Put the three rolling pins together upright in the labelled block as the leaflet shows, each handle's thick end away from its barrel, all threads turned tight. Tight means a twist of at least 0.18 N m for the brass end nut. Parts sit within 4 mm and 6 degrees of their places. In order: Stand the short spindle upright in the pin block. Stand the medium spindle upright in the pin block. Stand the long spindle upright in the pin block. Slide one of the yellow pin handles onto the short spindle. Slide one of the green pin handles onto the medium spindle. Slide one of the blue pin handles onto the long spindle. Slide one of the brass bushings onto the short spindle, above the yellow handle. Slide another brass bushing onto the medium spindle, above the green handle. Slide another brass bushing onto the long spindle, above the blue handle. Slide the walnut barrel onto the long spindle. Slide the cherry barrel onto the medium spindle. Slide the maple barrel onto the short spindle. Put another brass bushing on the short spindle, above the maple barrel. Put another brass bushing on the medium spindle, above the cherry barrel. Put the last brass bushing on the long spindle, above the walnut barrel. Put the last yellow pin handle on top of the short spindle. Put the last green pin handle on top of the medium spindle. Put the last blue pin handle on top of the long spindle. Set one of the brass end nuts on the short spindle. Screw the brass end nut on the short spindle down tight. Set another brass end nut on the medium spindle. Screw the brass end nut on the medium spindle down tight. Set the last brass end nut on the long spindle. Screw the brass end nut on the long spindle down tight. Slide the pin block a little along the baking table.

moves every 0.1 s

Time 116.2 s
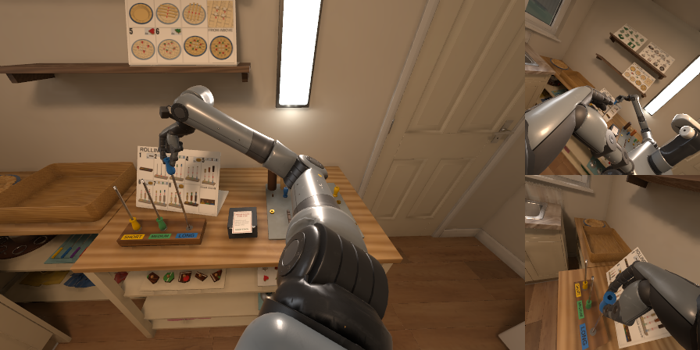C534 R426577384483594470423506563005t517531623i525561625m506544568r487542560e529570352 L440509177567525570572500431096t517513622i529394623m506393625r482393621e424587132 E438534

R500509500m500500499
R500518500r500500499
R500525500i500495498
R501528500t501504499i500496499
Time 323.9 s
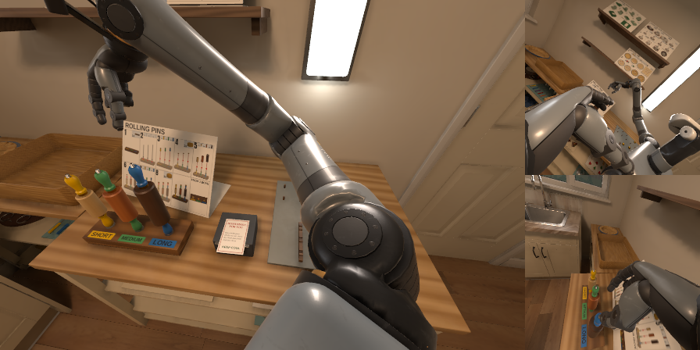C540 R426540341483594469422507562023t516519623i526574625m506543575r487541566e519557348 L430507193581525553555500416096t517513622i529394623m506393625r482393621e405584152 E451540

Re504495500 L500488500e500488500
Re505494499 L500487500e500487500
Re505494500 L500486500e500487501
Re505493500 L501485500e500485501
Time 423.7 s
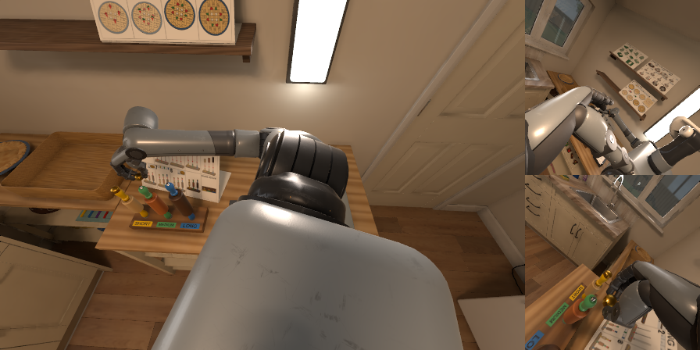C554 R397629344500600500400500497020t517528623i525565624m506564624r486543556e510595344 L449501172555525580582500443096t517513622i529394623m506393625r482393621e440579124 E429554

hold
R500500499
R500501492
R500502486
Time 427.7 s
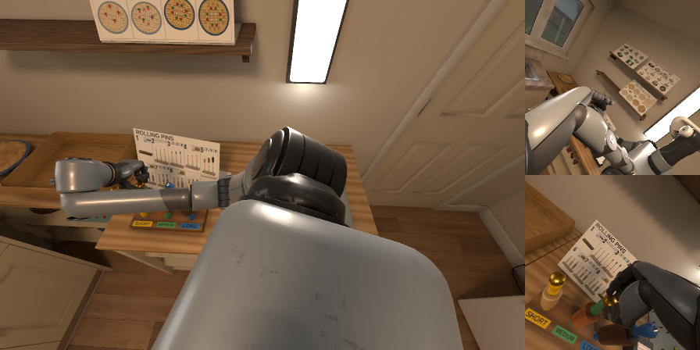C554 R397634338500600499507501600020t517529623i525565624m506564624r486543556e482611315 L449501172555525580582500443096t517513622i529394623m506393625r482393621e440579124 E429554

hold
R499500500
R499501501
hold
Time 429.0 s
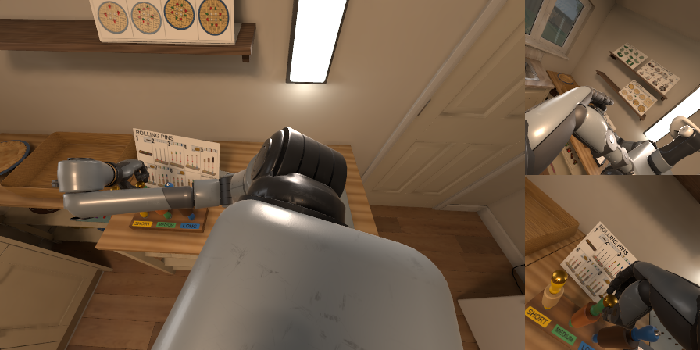C554 R397635338500600499501501600025t517526623i525568624m506567624r486543556e483611317 L449501172555525580582500443096t517513622i529394623m506393625r482393621e440579124 E429554

R500499501500475501500t500497500i500503500m500503500
R500499501500456501500m500503500r500499502
R502500500500447501500e544494532
R502500500500445501500
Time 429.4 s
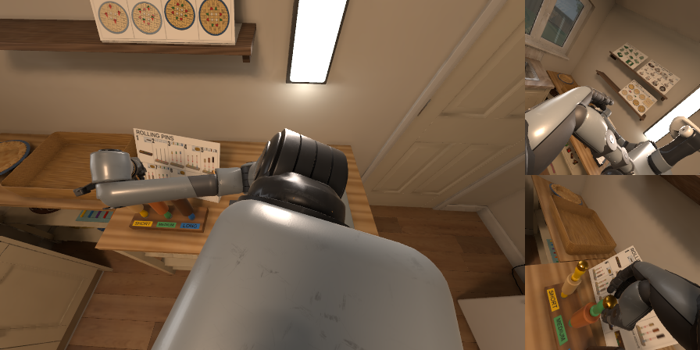C554 R397635339501600500440500580030t517523623i526570624m506570624r487542558e497610326 L449501172555524580582500443096t517513622i529394623m506393625r482393621e440579125 E429554

R501500500500446501500i500501500m500501500r500499503
R500499500499445501500t500499500r500499505
R500499500499445501500r500499505
R500499501499445501500r500499505
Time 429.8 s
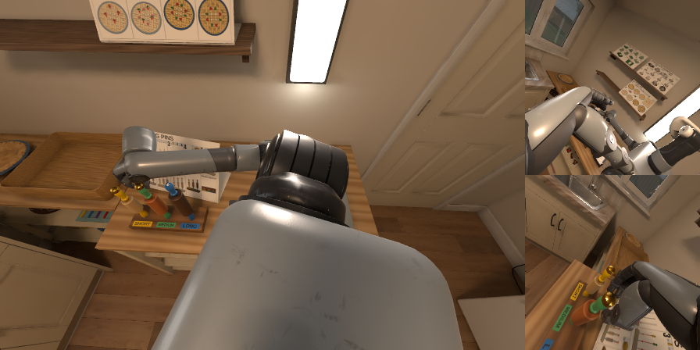C554 R397635338501600500400501509031t517523623i526571624m506571624r487541563e510601339 L449501172555524580582500443096t517513622i529394623m506393625r482393621e440579124 E429554

R499499501499445501500m500501500r500499504
R499499502499446501500
R499499501499446501500
R498498501499446501500
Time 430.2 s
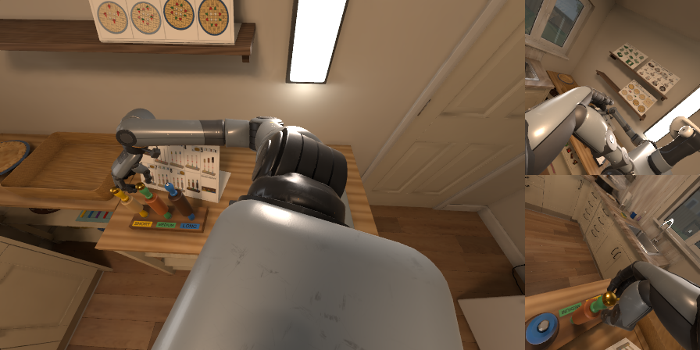C554 R397635339501600501425501433032t517523623i526571624m506572624r487540566e503589347 L449501172555525580582500443096t517513622i529394623m506393625r482393621e440579124 E429554

R498498500499445501500
R499499499499445500500
R499499499499445500500
R499498499500445500500
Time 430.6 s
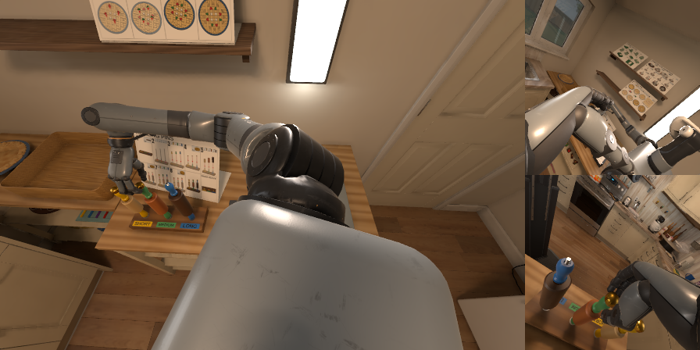C554 R397635339499600500498499400032t517523623i526571624m506572624r487540566e482583344 L449501172555525580582500443096t517513622i529394623m506393625r482393621e440579124 E429554

R499499499500446500500
R499499498500448500500e453477478
R499498499501468499500
R500497500501489499500
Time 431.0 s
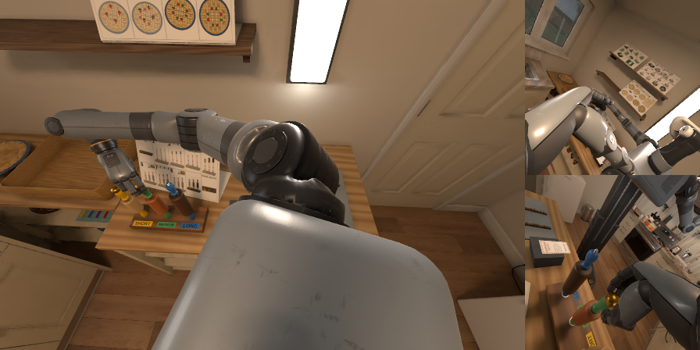C554 R397635339500600499555499416032t517523623i526571624m506572624r487540566e465575337 L449502172555524580582500443096t517513622i529394623m506393625r482393621e441579125 E429554

hold
R501500501
hold
Rt500502500i500498500m500498500
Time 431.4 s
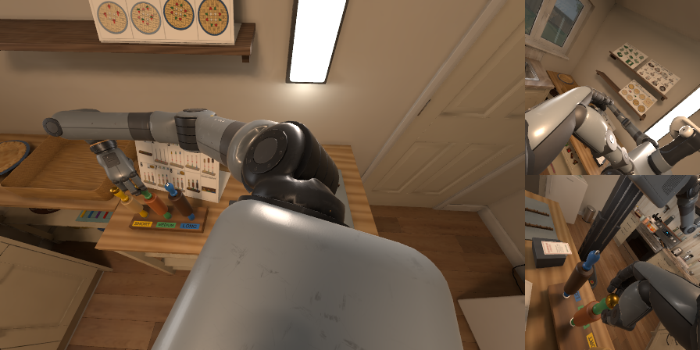C554 R397635339500600499555499417032t517523623i526571624m506572624r487540566e463575336 L449501172555525580582500443096t517513622i529394623m506393625r482393621e440579124 E429554

R499500499500501500500t500504500i499493500m500493500
R499500498500502500500i500496500m500491500e501496503
R500500499500503500500t500503500i500496500m500496500e502494505
R501499501500504500500t500503500i500496500m500496500e503496505
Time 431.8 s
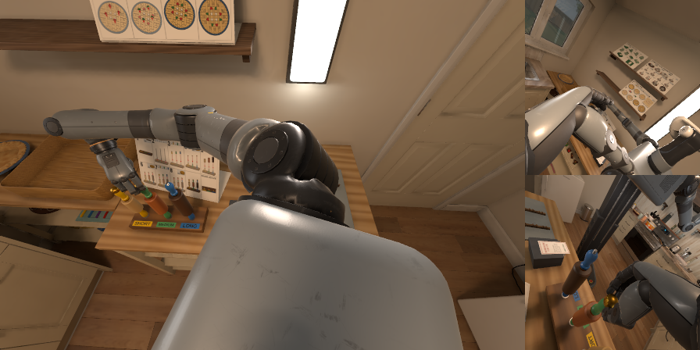C554 R397635339500600500552500415023t517526623i525566624m506565624r487540566e464574338 L449501172555525580582500443096t517513622i529394623m506393625r482393621e440579125 E429554

R501499501500506500500i500498500m500498500e505499504
R501500500500510500500t501513496i500494498m500493497r500501498
R500500500500527500500t503523492i499490496m500490495r500500497
R501500500500544500500t503524492m500489495r500500497
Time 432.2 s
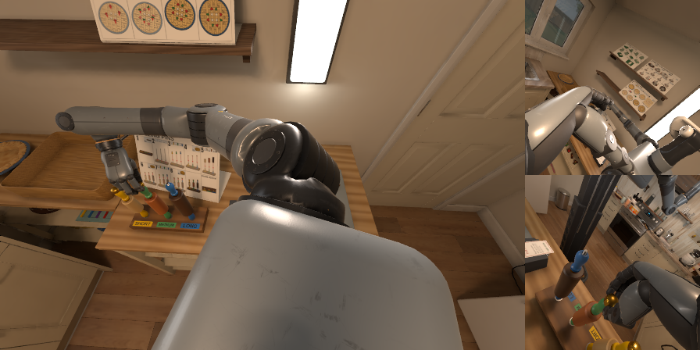C554 R397635339500600500524500403019t516529623i525564624m506563624r487540564e470575341 L449502172555524580582500443096t517513622i529394623m506393625r482393621e441579125 E429554

R502499501499552500500t503524492i499489496m500488495r500500497
R502499501499554500500t504527490i499487496m500487494r500500497
R502499501500554500500t504530488i499485495m500485493r500500497
R501499500500554500500t504529489i499486496r500500497
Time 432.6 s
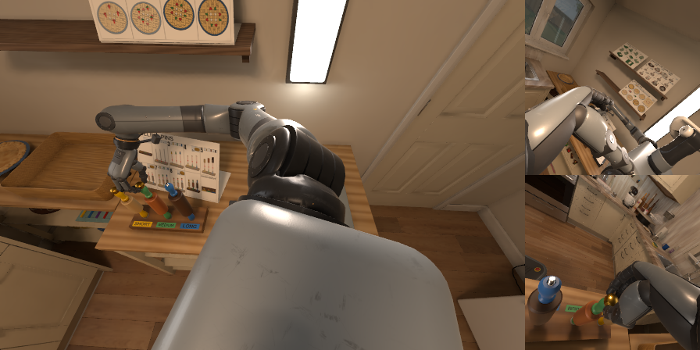C554 R397635339501600501445501416018t516529623i525564624m506563624r487540560e491580350 L449501172555525580582500443096t517513622i529394623m506393625r482393621e440579124 E429554

R500500499500552501500t504527490m500486494
R500500498500550501500t504525491i499488496m500487495r500501498e538509502
R501500498499549501500t504523491i499489496m500488495r500501498e531523492
R500500499499548501500t504522492m500489495
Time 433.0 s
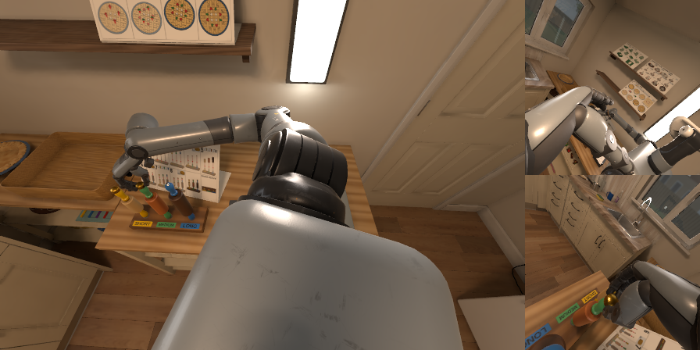C554 R397635339501600499403501476018t516529623i525564624m506563624r487541558e508584351 L449502172555525580582500443096t517513622i529394623m506393625r482393621e440579125 E429554

R500500500500551500500t503521493i499490497r500501499e510529484
R499500499501553500500t503520493m500490496
R499499499501554500500r500501499
R499499499501554500500
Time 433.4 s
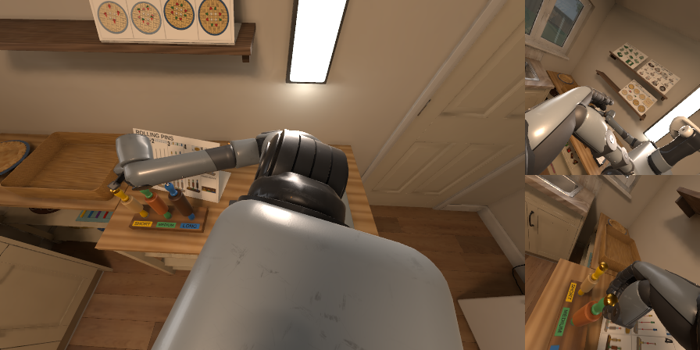C554 R397635338500600498415501553018t517529623i525565624m506563624r486542557e508597343 L449501172555525580582500443096t517513622i529394623m506393625r482393621e440579124 E429554

R499500500501555499500
R499500500501554499500
R499499500501554499500
R499499499501555499500e452508467
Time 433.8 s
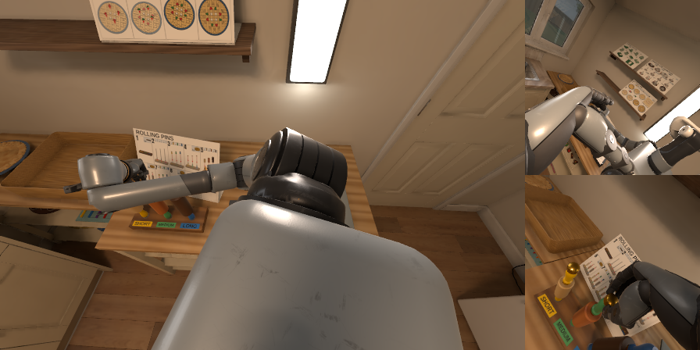C554 R397635338499600498481501598018t517529623i525565624m506563624r486543556e493607329 L449501172555525580582500443096t517513622i529394623m506393625r482393621e440579124 E429554

R499499499501541499500
R500499499501518499500
R501499500501504499500
hold
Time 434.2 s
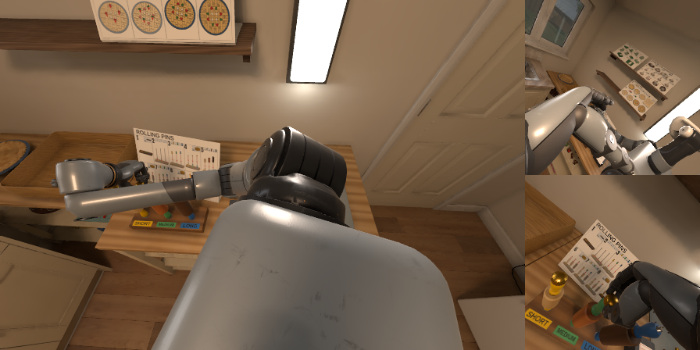C554 R397635338500600500507500600018t517529623i525565624m506563624r486543556e484607323 L449501172555525580582500443096t517513622i529394623m506393625r482393621e441579124 E429554

hold
hold
hold
R500498499
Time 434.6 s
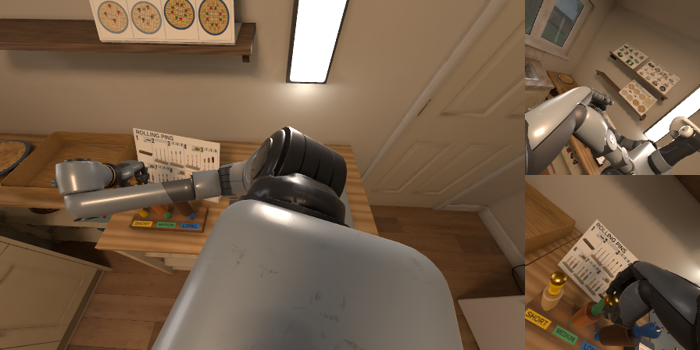C554 R397635338500600500507500600018t517529623i525565624m506563624r486543556e483607323 L449501172555525580582500443096t517513622i529394623m506393625r482393621e440579124 E429554

hold
hold
hold
hold
Rt501514496i499492498m500492497
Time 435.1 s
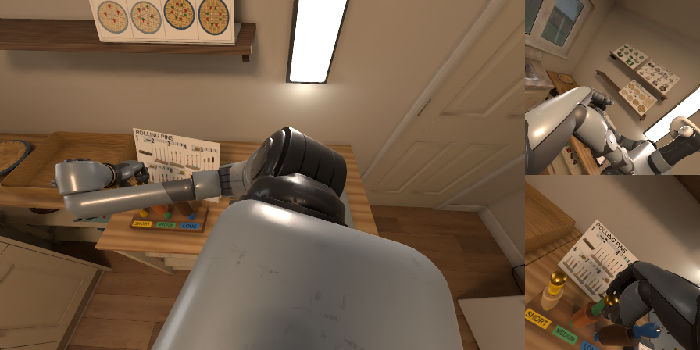C554 R397635338500600500507500600018t517529623i525565624m506564624r486543556e483607323 L449501172555525580582500443096t517513622i529394623m506393625r482393621e440579124 E429554

R500499500500498500500t500504499i500498499m500498499
Rt500499500i500501500m500501500
R501499500500498500500t500499500
R501499500500496500500t500499500i500502500m500502500
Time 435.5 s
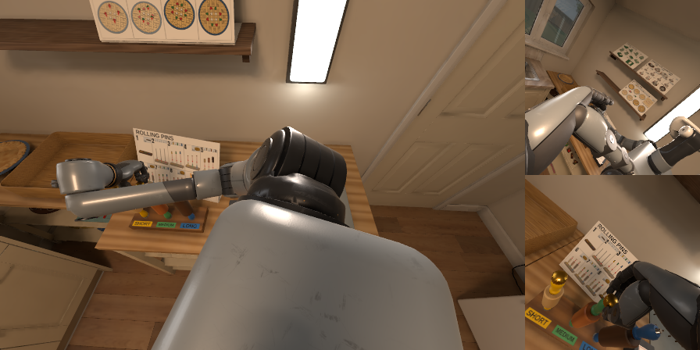C554 R397635338500600500503500600023t517527623i525566624m506565624r486543556e484607323 L449501172555525580582500443096t517513622i529394623m506393625r482393621e440579124 E429554

R500500500500492500500t500498500i500502500m500502500
R500500500500476500500t500496500i500505500m500506500r500499502
R501500500500459500500t500496500r500499505
R502500500499450501500r500500506e543488532
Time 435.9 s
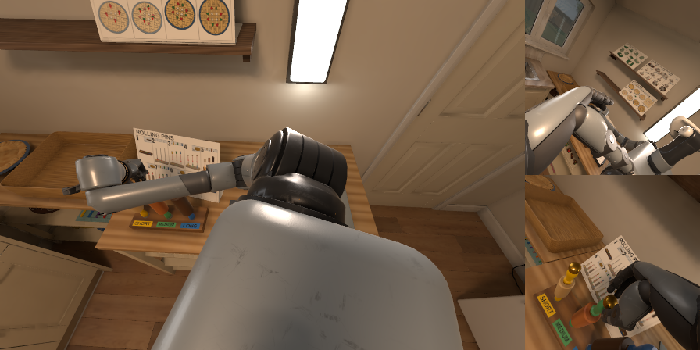C554 R397635338501600500460500592031t517523623i526571624m506571625r487542560e492606330 L449501172555524580582500443096t517513622i529394623m506393625r482393621e441579125 E429554

R502499501499448501500r500499506
R502499501500448501500t500499501r500499505
R501500500500448501500r500499504
R499500499499448501500
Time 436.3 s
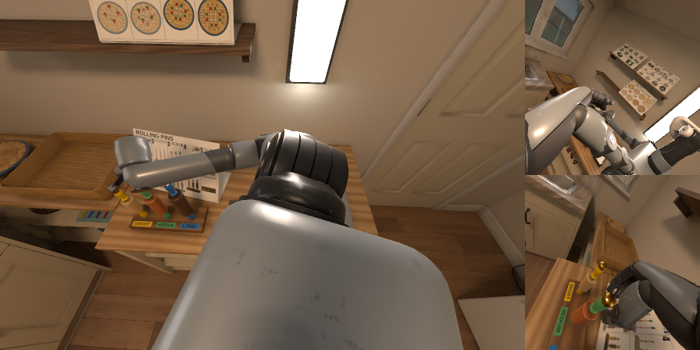C554 R397635338501600500407501537033t517522624i526571624m506571625r487541566e508598342 L449501172555525580582500443096t517513622i529394623m506393625r482393621e440579124 E429554

R499499500499448501500
R500499501499449501500
R500499502499451501500
R500499502499451501500
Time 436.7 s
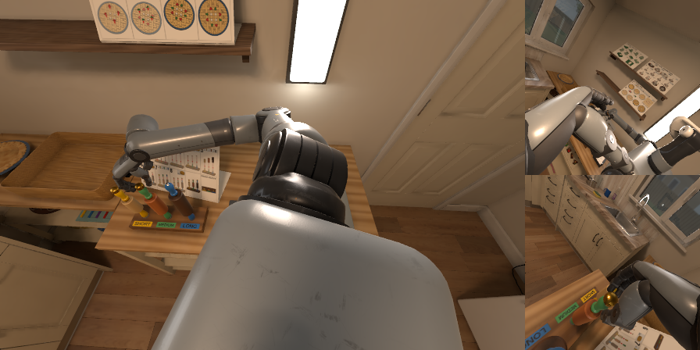C554 R397635339501600501407501462033t517522624i526571624m506571625r487541566e508584351 L449501172555525580582500443096t517513622i529394623m506393625r482393621e440579124 E429554

R499498501499451501500
R498499500499450500500
R498499499499449500500
R498499499499448500500
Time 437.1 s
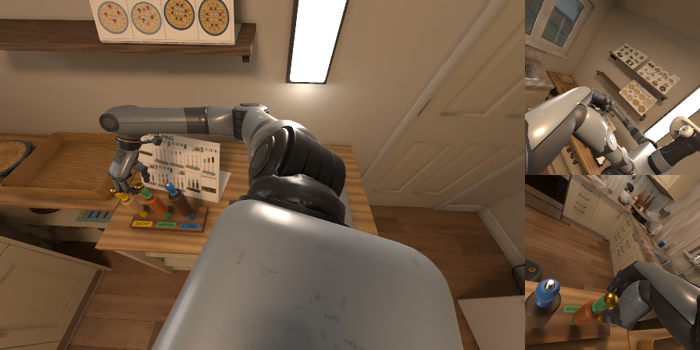C554 R397635339500600500459500409033t517522624i526572624m506571625r487541566e493581350 L449501172555525580582500443096t517513622i529394623m506393625r482393621e440579124 E429554

R499499500500448500500
R499499499500448500500
R499499499500449499500
R500499499500448499500
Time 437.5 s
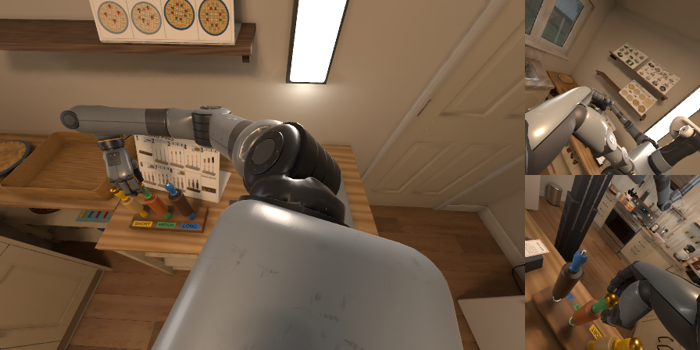C554 R397635339499600499535500406033t517522624i526572624m506571625r487541566e471577341 L449501172555525580582500443096t517513622i529394623m506393625r482393621e440579124 E429554

R500499498501448500500e460479478
R500499498501448500500e467472482
R500498500501450499500e475474484
R501498501501466499500
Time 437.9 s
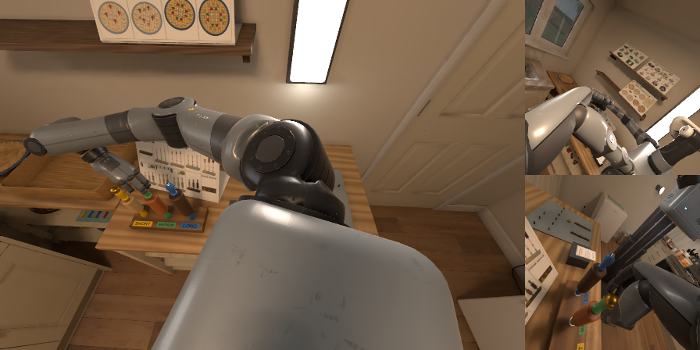C554 R397635338500600499589500455033t517522624i526572624m506571625r487541566e457567334 L449502172555525580582500443096t517513622i529394623m506393625r482393621e440579125 E429554

R501499500500486499500
hold
hold
hold
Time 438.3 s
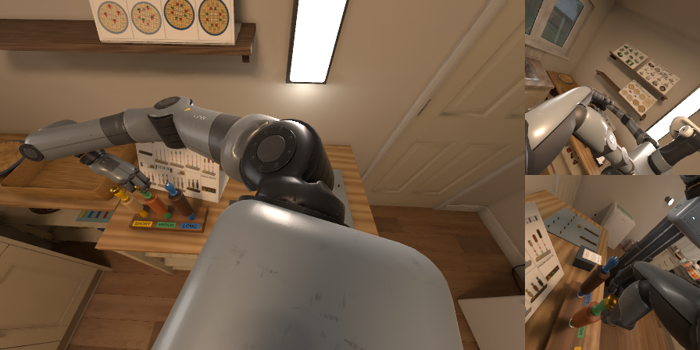C554 R397635338500600499592499460033t517522624i526572624m506571625r487541566e456567332 L449501172555525580582500443096t517513622i529394623m506393625r482393621e440579124 E429554

hold
R499500499500501500500t500506500i500496500m500496500
R498500499500502500500i499491500m500495500
R498500500500503500500t500506500i500496500m500495500
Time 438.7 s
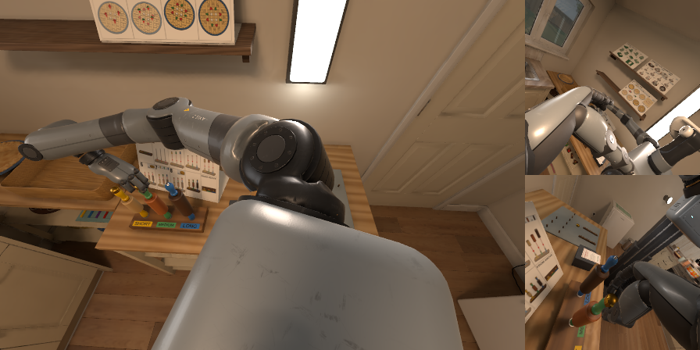C554 R396635338500600499591499458024t517527624i525566625m506568625r487541566e455567332 L449501172555525580582500443096t517513622i529394623m506393625r482393621e440579125 E429554

R499500500500504500500t500505500i500495500m500495500
R500500500500506500500t500501500i500499500m500499500e502497502
R501500500500510500500t501513496i499493498m500495498r500500499
R500500500500526500500t503525491i499488496m500490495r500500497
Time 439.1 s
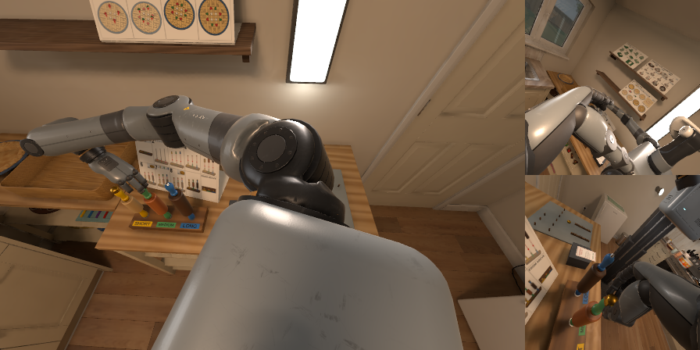C554 R396635338500600499584499445019t516529624i525565624m506566624r487541566e456566332 L449501172555525580582500443096t517513622i529394623m506393625r482393621e440579124 E429554

R500500501500543500500t504527490i499487496m500488495
R501500502500551500500t504525491i499486496m500487495r500500497e530501529
R501499502500554500500r500500497
R502499501500554500500t504523492m500488496
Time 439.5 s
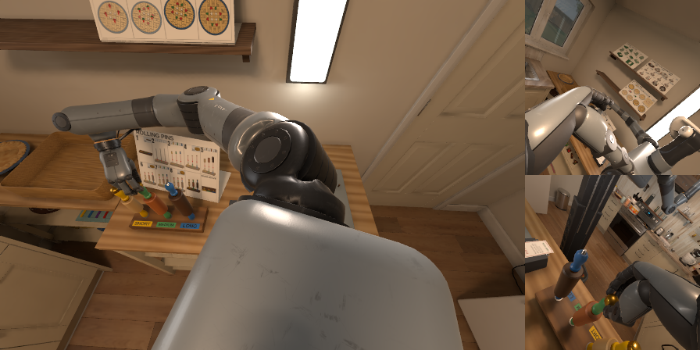C554 R396635338501600501522500403018t516530623i525564625m506565624r487541562e467567343 L449501172555525580582500443096t517513622i529394623m506393625r482393621e440579124 E429554

R501500500499554500500t504522492i499488496m500489496r500500497e551497531
R501500500499554501500t504521493i499489496m500490496
R501500500500552501500t503519494i499490497m500491497r500501497
R501500500500550500500t503518494m500492497
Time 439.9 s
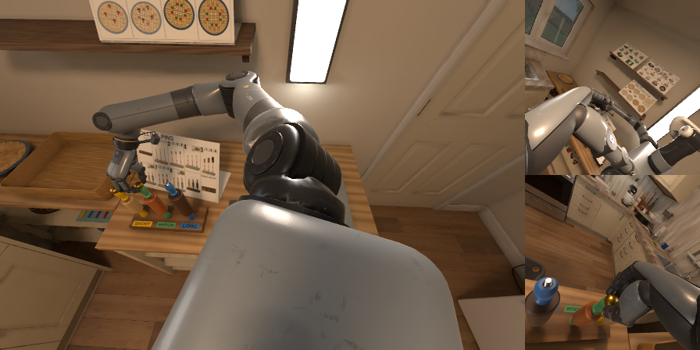C554 R396635339501600501446501416018t516530623i525564624m506565624r487541559e489564355 L449501172555525580582500443096t517513622i529394623m506393625r482393621e440579124 E429554

R501500500499546500500r500501498e535479512
R501500500499542501500t503517495i499491497r500501498
R501500499500537501500
R501500498500534500500i499490497r500501499e517500502
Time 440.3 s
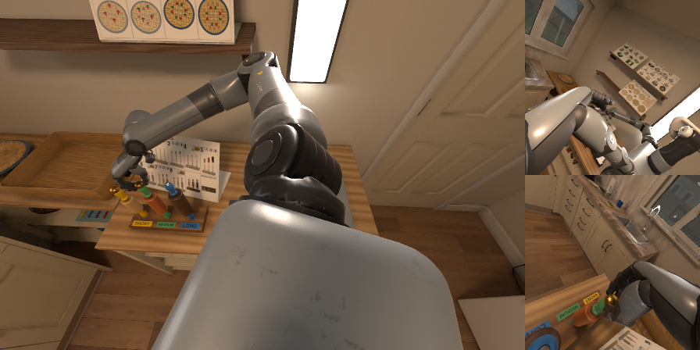C554 R396635339501600500407501462019t516529623i525564624m506565624r486542556e501556358 L449501172555525580582500443096t517513622i529394623m506393625r482393621e440579124 E429554

R500500498500533500500t503518494
R500500499500535501500
R500500499500536501500
R500500499501540500500t503519494m500491497
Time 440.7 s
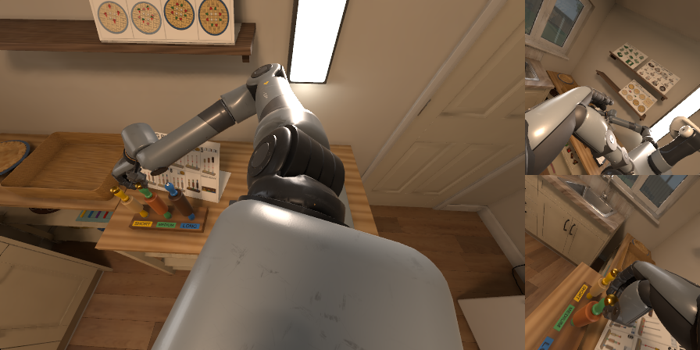C554 R397635338501600499401501516019t516529623i525564624m506565624r486543556e505563358 L449501172555525580582500443096t517513622i529394623m506393625r482393621e440579124 E429554

R499500499501547500500t503520494i499489497
R499500499501551500500
R499500499501553499500m500491496e471529486
R499500500501553499500
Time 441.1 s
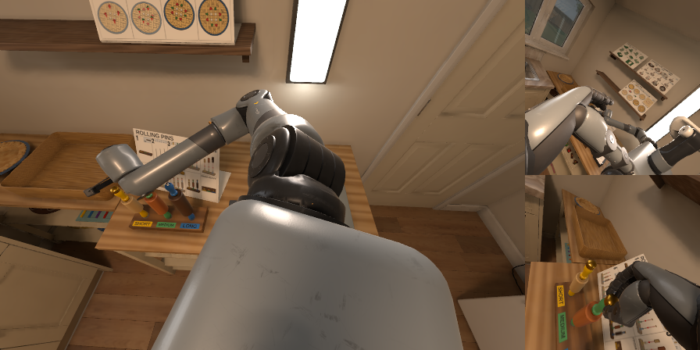C554 R396635338500600499441501580018t516529623i525564625m506565624r486543556e498575354 L449501172555525580582500443096t517513622i529394623m506393625r482393621e440579124 E429554

R499500500501553499500t504519494i499490497
R499500499501553499500
R500500499501553498500e458520470
R500500499500541498500
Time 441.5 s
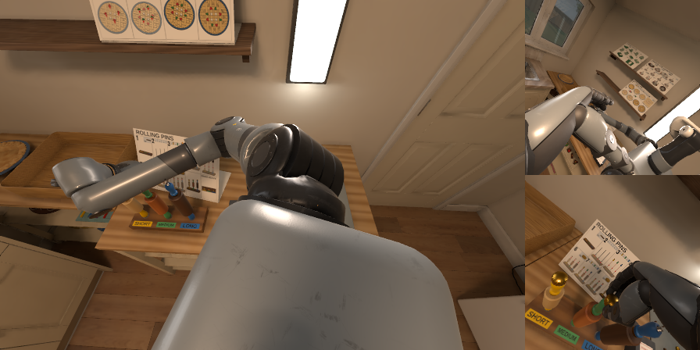C554 R396635338499600499515501599018t517529624i525564625m506564624r486543556e481586343 L449501172555525580582500443096t517513622i529394623m506393625r482393621e440579124 E429554

R500500499500519499500
R501500499501505499500
hold
hold
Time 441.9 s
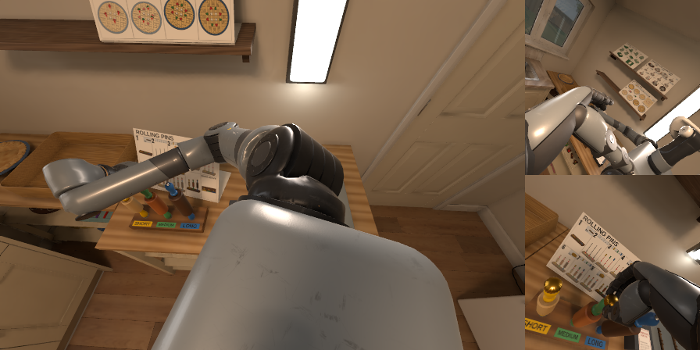C554 R396635338500600500525500597018t517529624i525564625m506564624r486543556e477588339 L449501172555525580582500443096t517513622i529394623m506393625r482393621e440579124 E429554

Rt502519494m500493497
hold
Rt501511497i500495498m500496498
R500499500500499500500t500501500i500499500m500499500
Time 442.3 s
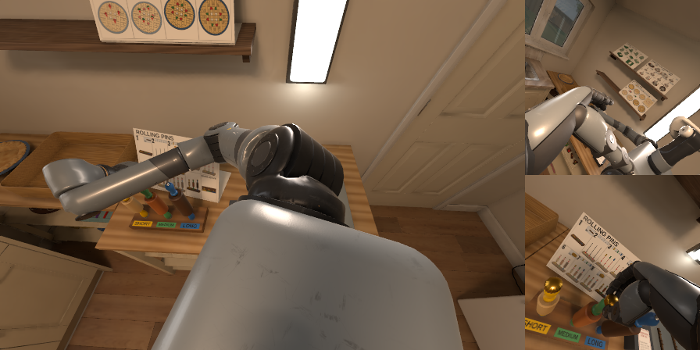C554 R396635338500600500524500597019t517529623i525565624m506565624r486543556e477588339 L449501172555525580582500443096t517513622i529394623m506393625r482393621e440579125 E429554

R500499501500498500500t500499500i500501500m500501500
R500500501500497500500t500498500i500501500m500501500
R500500500500497500500t501498500i500502500m500502500
R501500500500496500500t501498500i500503500m500502500
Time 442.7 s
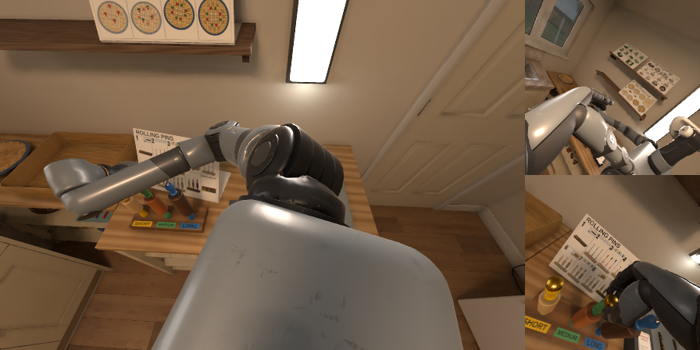C554 R396635338500600500520500598024t517526624i525566625m506567624r486543556e478588340 L449501172555525580582500443096t517513622i529394623m506393625r482393621e440579124 E429554

R501500500500486500500t500495500i501505500m500506500r500499503
R500500500499467500500t500496500m500504500r500499505
R501500500499452501500r500499505e536479529
R502499501500447501500r500499505
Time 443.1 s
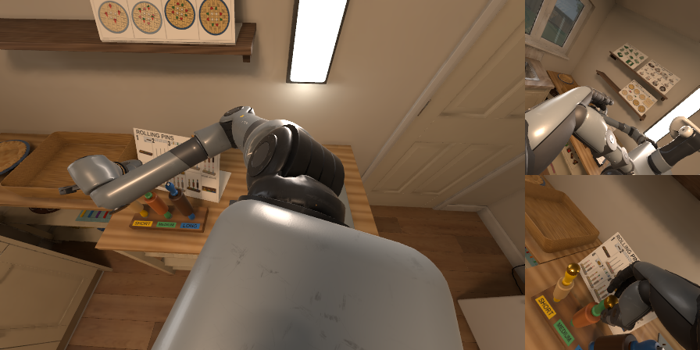C554 R396635338500600500466500594033t517522624i526571625m506571624r487542561e487582348 L449501172555524580582500443096t517513622i529394623m506393625r482393621e441579124 E429554

R502499501500446501500r500499505
R501500500499445501500r500499504e538469520
R500500499499446501500r500499503
R500499500499447501500
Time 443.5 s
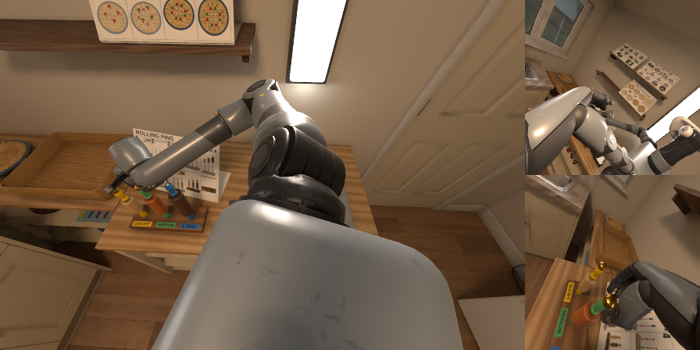C554 R396636338501600500408501539033t517522624i526571625m506571624r487540566e502570356 L449501172555525580582500443096t517513622i529394623m506393625r482393621e440579124 E429554

R500500500499451501500e509468508
R499499501499460501500e498464506
R499498501499466501500e490463504
R499498502499469501500
